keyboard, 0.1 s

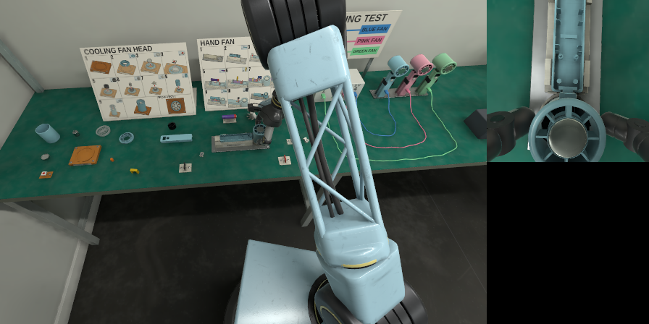R 63 748 633, -34 94 1, -8 -4 100, 59, tips 0 -42 167, 30 122 159, 0 40 169, -30 124 157. Camera 796, 0 83 55, 100 0 0

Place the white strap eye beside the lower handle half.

> r6 index 0 1 0
